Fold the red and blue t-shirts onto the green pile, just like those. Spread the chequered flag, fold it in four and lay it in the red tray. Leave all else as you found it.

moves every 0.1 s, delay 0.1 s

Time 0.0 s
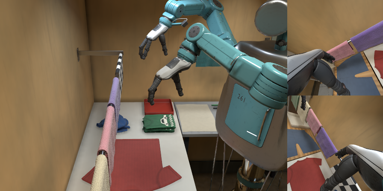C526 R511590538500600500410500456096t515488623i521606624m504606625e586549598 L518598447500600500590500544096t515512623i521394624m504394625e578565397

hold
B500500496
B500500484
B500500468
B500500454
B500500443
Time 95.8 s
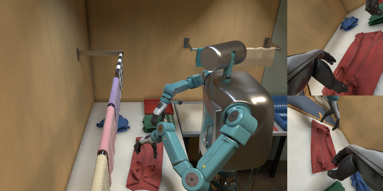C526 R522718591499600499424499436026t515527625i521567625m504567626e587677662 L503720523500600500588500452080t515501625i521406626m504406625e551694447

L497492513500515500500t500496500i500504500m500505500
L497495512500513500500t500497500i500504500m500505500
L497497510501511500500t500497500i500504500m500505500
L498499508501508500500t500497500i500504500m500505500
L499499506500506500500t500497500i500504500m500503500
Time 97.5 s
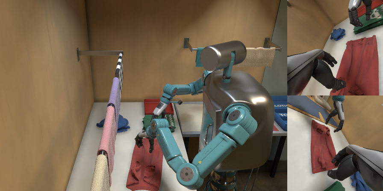C526 R522718591499600499424499435026t515527625i521567625m504567626e590688656 L501717530500600500571500430060t515491625i522416626m504416625e546690449

R500500500
hold
hold
R500501499500499500500 L499501504500502500500i500501500
R500502499500497500500 L498501509500504500500t501497500i500502500m500501500
R501503498500496500500 L497500515500506500500t501488499i499508499m500505499
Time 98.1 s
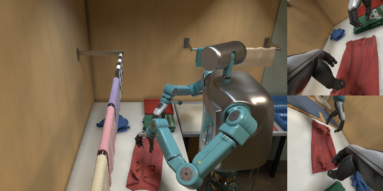C526 R522718590499600499424499435026t515527625i521567625m504567626e590689655 L501717532500600500570500429060t515491625i522416626m504416625e545690450

R501504497501494500500 L496500520500507500500t500496500i500504500m500505500
R502506496501492500500 L494502525500510500500t500500499i500501500m500501500
R502508496500491500500 L494504530500512500500t500494499i500505500m500503500
R502508496500491500500 L493504532501514500500t500499500i500502500m500502500
R501509495500490500500i500499500m500499500 L494505533501514500500t500496500i500505500m500505500
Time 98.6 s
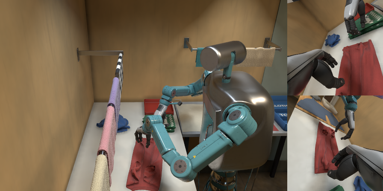C526 R523721589499600500433500425026t515527625i521567625m504567626e589688655 L499718544500600500557500418045t515483624i521423625m504421625e541688459

R501509495500489499500 L494506532500514500500t500497500i500505500m500505500
R501510495500489499500 L494507532500514500500t500494500m500507500
R501510496500490500500 L494508532501514500500t500497500i500505500
R500511496500490500500 L495509531501514500500t500497500i500505500m500505500
R500511496500490500500 L495509530500513500500t500497500i500505500m500505500
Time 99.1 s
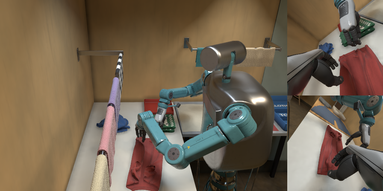C526 R524726586500600501449500414025t515527625i521566625m504566626e587689655 L496722561501600500534500406033t515478624i521430625m504429625e536685474

R500511496500489500500 L496511529500511501500e494486530
R500511496500489500500 L496514529500510501500t500497500e494482528
R500512496500489500500 L496517528500509500500i500502500e496481531
R499513497500490500500 L496519527501508500500t500492498i500506498m500503499e499483535
R499512497499490500500 L496519525501507500500t500499500i500499500m499500500e503485538
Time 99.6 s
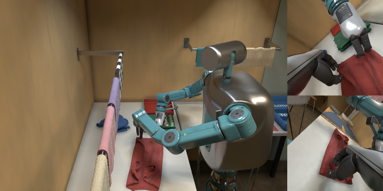C526 R524732584500600501466501406025t515527625i521566625m504566626e584690653 L494729576501600500515499401025t516474624i521435625m504434625e533677491

R499510497499491500500 L496518521500507501500t500498500i500501500m500501500e507487539
R500508498500493500500 L498516516500506501500t500495500i500503500m500502500e510488538
R500506499500495500500 L500512511500504500500t500501500i500499500m500499500e509488529
R500504499500497500500 L500506506t499502501e505488518
R499503500 L498502502500500501500i500496501e501493507
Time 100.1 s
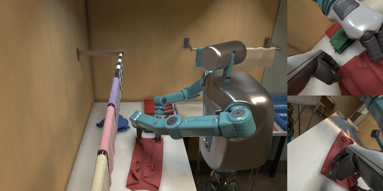C526 R523737583500600500479500402025t515527625i521566625m504566626e582692651 L493737585501600500504500400019t516470624i521437625m504435625e537670510

R499501500
hold
hold
hold
R500501499 L500502499500497500500t500501500
R501503499i500501500m500501500 L501503499500493500500i500499500
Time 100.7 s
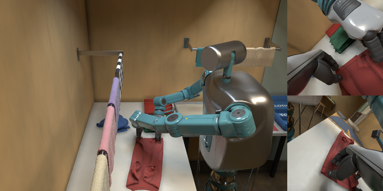C526 R523737583500600500479500402025t515527625i521566625m504566626e581692650 L493737585500600500506500400024t515473625i521434626m504434625e537668511

R501504498 L501504499500490500500
R501504498500499500500 L501504499500490500500m500499501
R500503499 L501505499500490500500
R500503499 L501504499501492500500m500499500
L501502500501495500500
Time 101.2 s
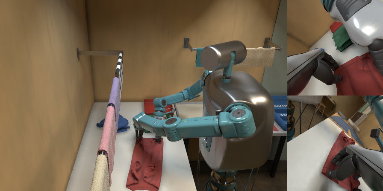C526 R523739582500600500480500402026t515527625i521567625m504567626e582693650 L493739585500600500522500402025t515473625i521433626m504433626e534669505

hold
hold
hold
R500501500 L500501500
R500502500 L500502500
R500504500 L500504500
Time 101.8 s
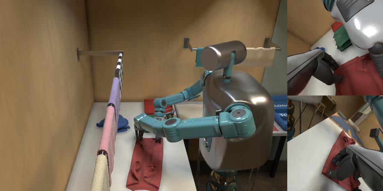C526 R523740582500600500480500402026t515527625i521567625m504567626e582693649 L493740585500600501524501403025t515473625i521433626m504433625e534670504

R500505500 L500505500499500500500e505507504
R500505500500501500500 L500505500
R500505500 L500505499
R500504500 L500505499
R500499500 L500500500t501501500
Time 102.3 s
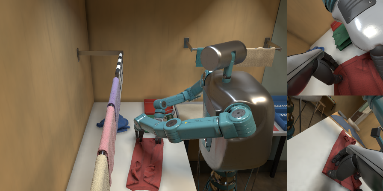C526 R523742582500600500479500402025t515527625i521567625m504567625e582694649 L493741585500600500525500403025t515473624i521433626m504433625e535672505

Rm500501500
hold
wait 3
R500501500
R500502500 L500502499
R500503500
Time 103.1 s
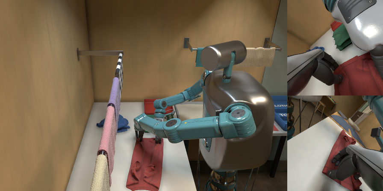C526 R523741582500600500479500402026t515527625i521567625m504567625e582694649 L493741585500600500524500403026t515474624i521433626m504433625e535672505

R500504499 L500503499
R500504499t500502500i500498500m500498501 L500503499t500498500i500503500m500503500
Rt501506499i500497499m500499500 L500503498t500495499i500504499m500501500
Rt501512497i500494498m500498499 Lt501488497i500509498m500504499
R500504500t501516496i500491498m500497499 Lt502482495i499512496m500505498
